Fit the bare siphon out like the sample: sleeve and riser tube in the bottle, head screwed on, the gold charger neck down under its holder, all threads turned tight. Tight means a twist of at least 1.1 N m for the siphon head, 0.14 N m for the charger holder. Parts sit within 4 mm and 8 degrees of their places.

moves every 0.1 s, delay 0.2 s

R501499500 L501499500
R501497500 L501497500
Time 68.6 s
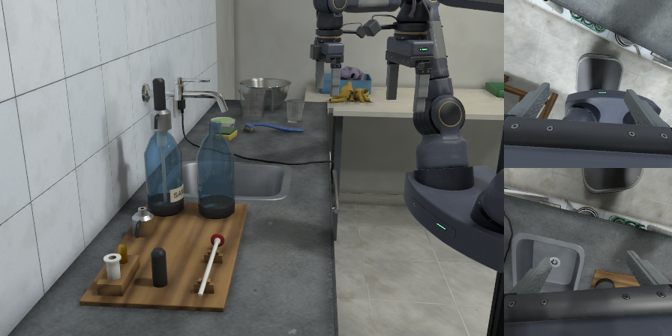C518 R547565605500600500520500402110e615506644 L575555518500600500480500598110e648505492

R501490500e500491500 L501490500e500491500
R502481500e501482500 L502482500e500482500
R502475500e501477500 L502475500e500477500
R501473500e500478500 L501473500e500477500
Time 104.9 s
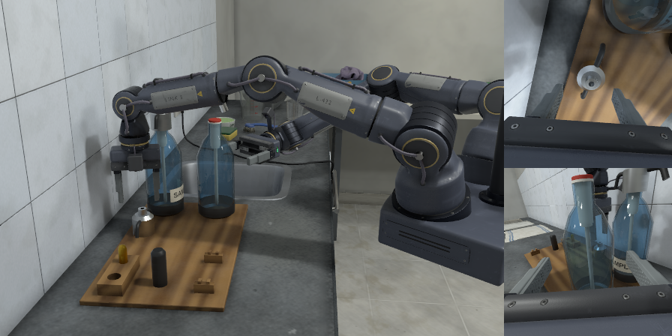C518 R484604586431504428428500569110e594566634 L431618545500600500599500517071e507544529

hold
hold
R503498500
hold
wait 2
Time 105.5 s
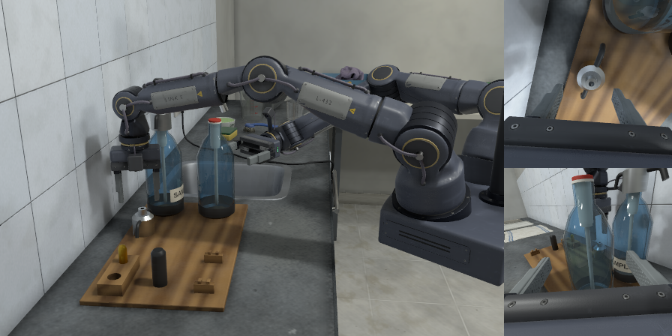C518 R484604586431504428428500569110e595565634 L431618545500600500599500517071e507544529

L504508501
L506519503
L506527503
L503529501
L502527499
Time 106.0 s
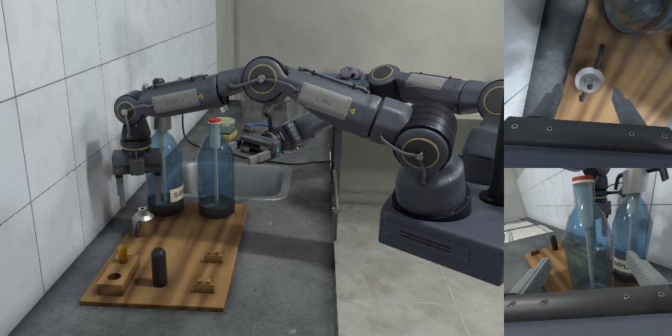C518 R484604586431504428428500569110e595565634 L432624546500600500599500517071e506546530

L502521500
L502511500
L502503500
hold
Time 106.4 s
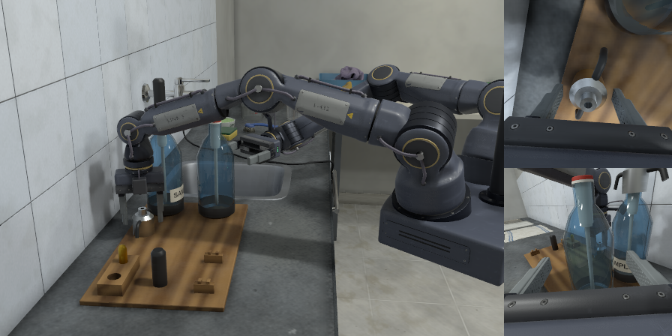C518 R484604586431504428428500569110e595565634 L432633546500600500599500517071e505550531

L502498500500500501472
hold
hold
hold
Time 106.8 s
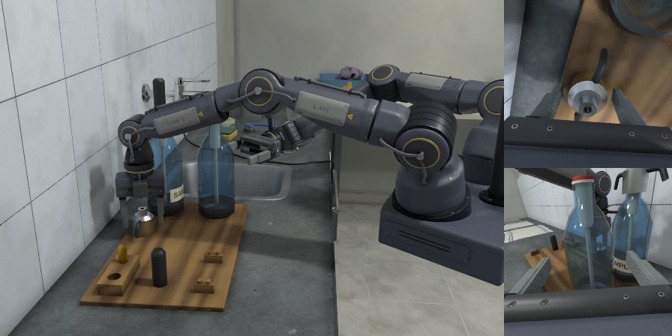C518 R484604586431504428428500569110e595565634 L432635546500600500599500517071e505550531

hold
hold
hold
hold
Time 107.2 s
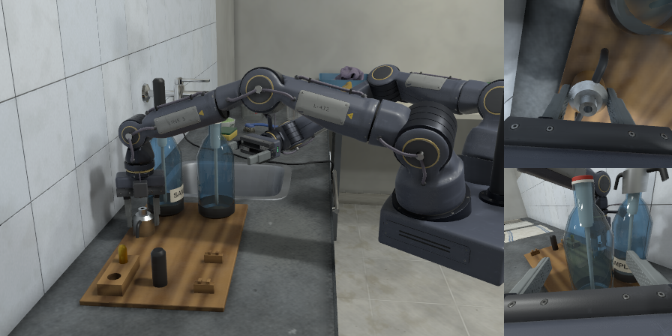C518 R484604586431504428428500569110e595565634 L432635546500600500599500517051e505550531

R492499491 L502483500500499500490
R483500482 L504466499500498500500
R477500473 L510448498500494500500
R477500474 L520441496500491500500e519452503
R479499476 L528437499500489500500
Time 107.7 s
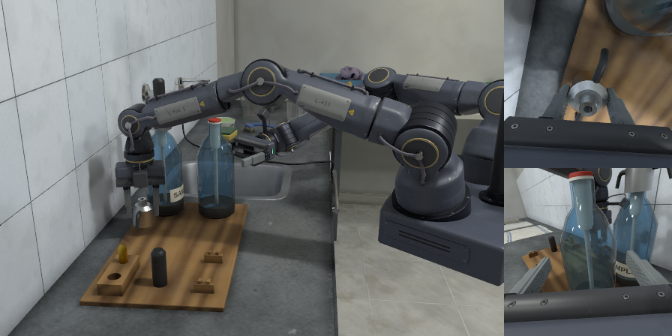C518 R478605580431504428428500569110e589567628 L433624545500600500598500521051e508541531

R484499482 L533440503500489500500
R491499489 L534442509500489499500
L535442513500489499500
L536445519500490499500
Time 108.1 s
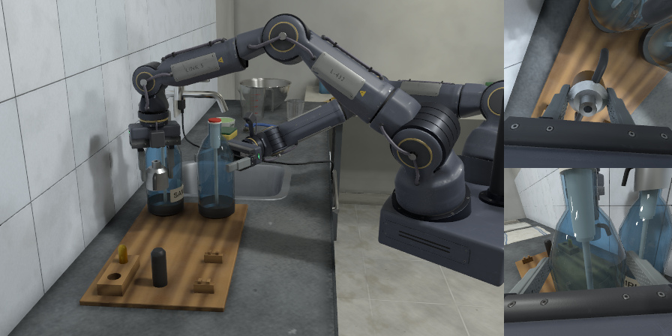C518 R470605572431504428428500569110e583570619 L445599546500600501593500536051e520519531

L537446525499491500500
R502499500 L535450530499492500500
L534452535500492500500e526483511
L533455538500493500500
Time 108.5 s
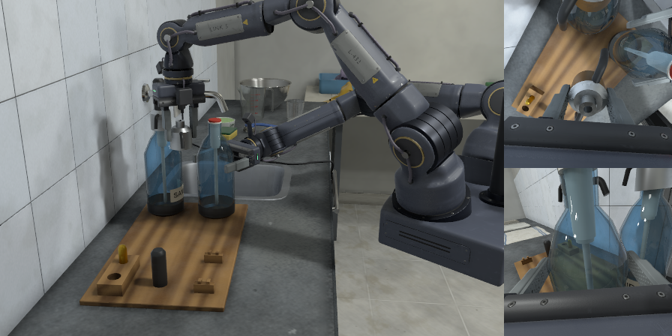C518 R470605572431504428428500569110e583570619 L460577556500600500588500548051e534506532

L532457540500494500500
L526466535500496500500
R502499500500500501470 L520473529500497500500
L512486516
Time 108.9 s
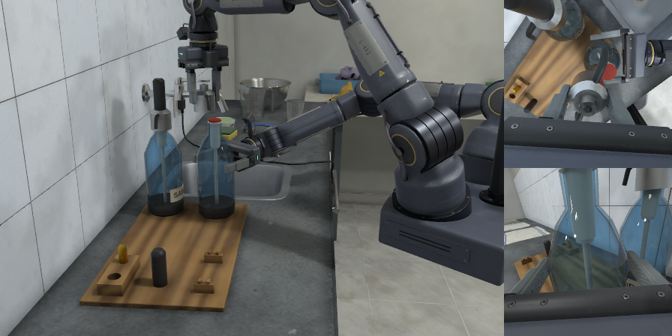C518 R470605572431504428428500569110e583570619 L472560572500600500583500556051e542501536

R501499500500500500500
R501499499
hold
L502498500
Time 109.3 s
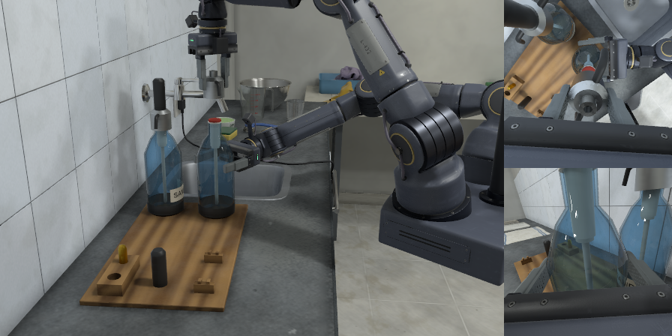C518 R470605572431504428428500569095e583571619 L474557576500600500582500557051e543501538

hold
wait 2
L501508500
L501518500
L502525500
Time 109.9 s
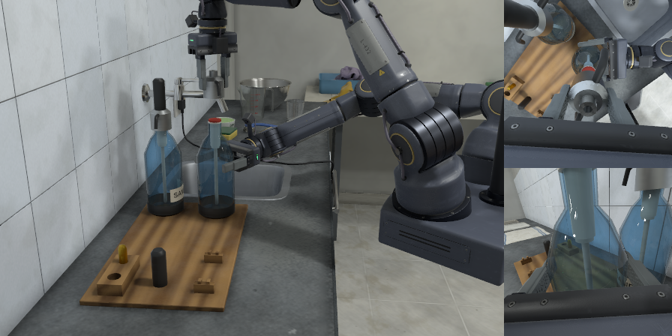C518 R470605572431504428428500569095e583571619 L474558576500600500582500557051e543501538

L502525500
L502521500
L502517500
L502512500
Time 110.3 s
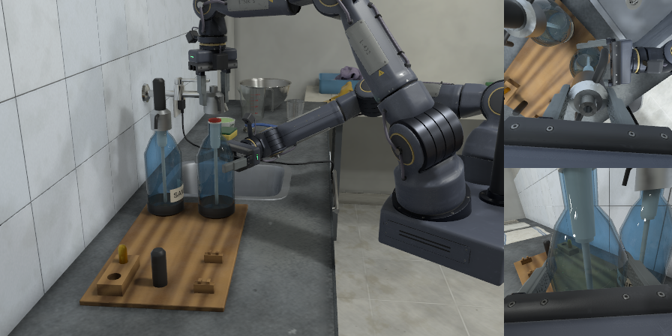C518 R470605572431504428428500569095e583571619 L474569576500600500582500557051e543502538

L502511499
L502510499
L502512499501502500500
L501513499500516500500e497503502
